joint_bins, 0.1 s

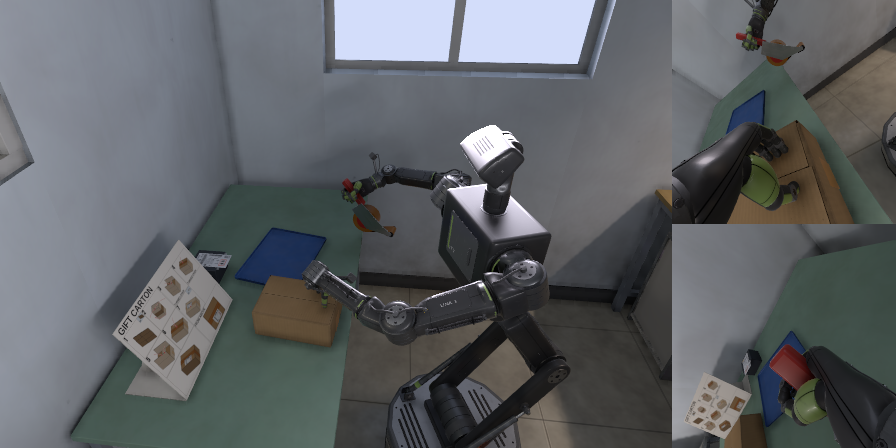R joints 124 133 -120 84 135 -48 32, 291 -632 212, 78 63 -8, 52 -71 -48, 0, tips 9 44 117, 19 32 101, 5 32 76, -8 26 74, -19 27 74. L joints 70 -5 -77 56 95 -66 -54, 461 -168 119, 1 -1 -100, 28 96 -1, 45, tips 15 -19 124, 20 -78 125, 4 -79 125, -12 -80 122, -28 -82 110. Torso joints 427. Base. Camera 656 924 1177, -17 -81 -57, -98 22 -1

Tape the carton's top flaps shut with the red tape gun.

128 128 128 128 128 128 128 0 128 128 128 128 128 128 128 128 128 128 128 128 128 128 128 128 127 128 126 128 128 127 128 128 128 128 128 128 128 128 128 128 128 128 128 128 128 128 128 127 130 128
